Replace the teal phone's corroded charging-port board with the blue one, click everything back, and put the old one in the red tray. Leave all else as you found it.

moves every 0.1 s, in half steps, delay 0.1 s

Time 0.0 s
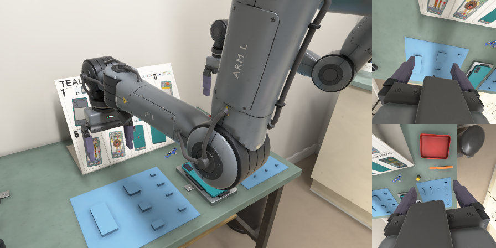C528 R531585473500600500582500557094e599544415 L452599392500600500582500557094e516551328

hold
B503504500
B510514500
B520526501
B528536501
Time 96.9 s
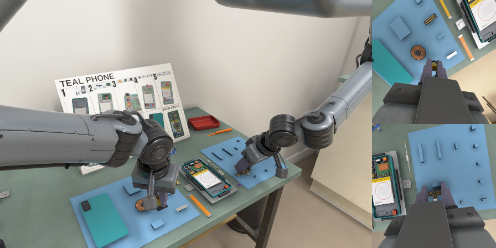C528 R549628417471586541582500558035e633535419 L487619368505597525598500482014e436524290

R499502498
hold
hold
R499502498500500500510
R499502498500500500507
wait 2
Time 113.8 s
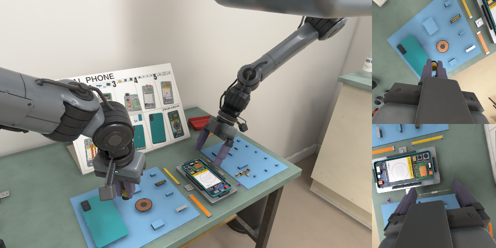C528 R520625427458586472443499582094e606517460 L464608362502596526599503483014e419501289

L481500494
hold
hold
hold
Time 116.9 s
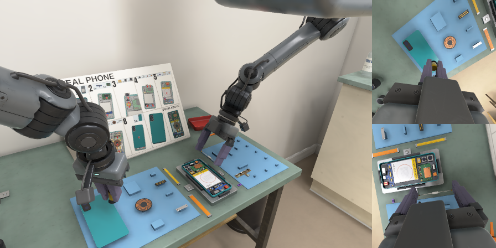C528 R521622421459587472443500582090e609518459 L460608360504597525599500483014e419499288

R509498417e501518484
R508502433498498501500
R504504458
R502504479
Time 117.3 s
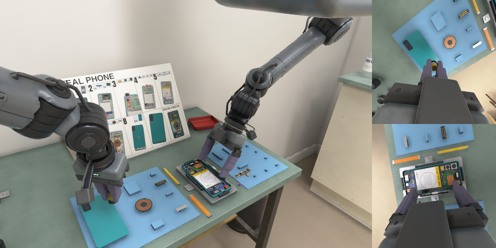C528 R523622405459586471442500581090e609521456 L460608360504597525599500483014e419499288

hold
hold
R501500502
hold
hold
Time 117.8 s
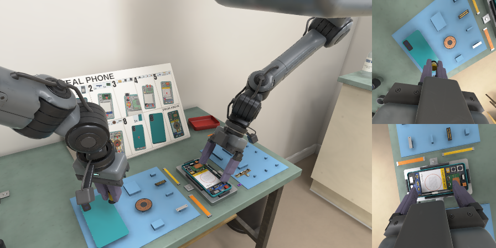C528 R523622404459586471442500581090e609522455 L460608360504597525599500483014e419499288

R502506499
R503510498502502499500
R503512498
R500512500
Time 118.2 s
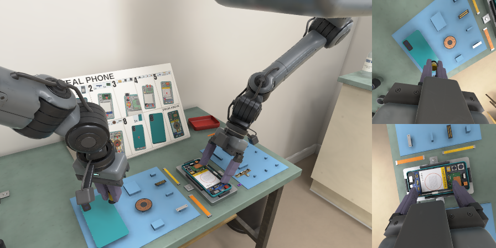C528 R524624403459587472443500582090e609522454 L460608360504597525599500483014e419499288

R500510500
R500510500
hold
L499500498
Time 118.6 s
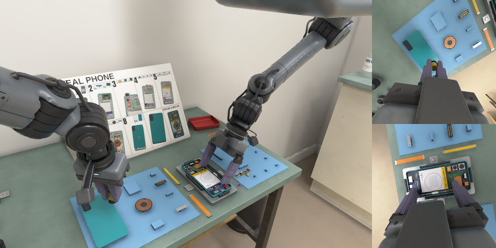C528 R524625403459587471443500582090e608523454 L460608360504597525599500483014e419499288

hold
hold
R500506500
R500502500
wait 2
R500502500500500500510
hold
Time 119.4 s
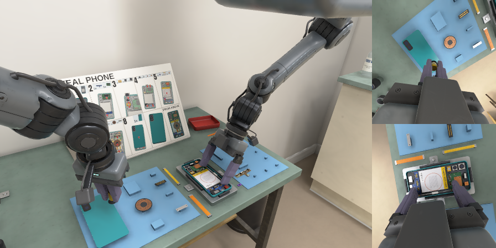C528 R524625403459587472443500582090e608523454 L460608360504597525599500483014e419499288

hold
hold
hold
hold
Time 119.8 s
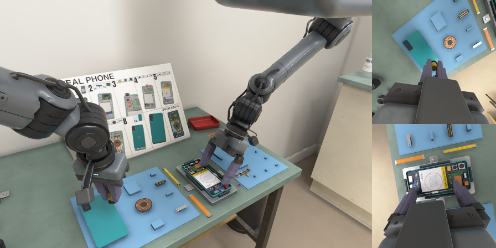C528 R524625403459587472443500582094e609523454 L460608360504597525599500483014e419499288

hold
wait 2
R496490495
R493480487
R485476469502500496500
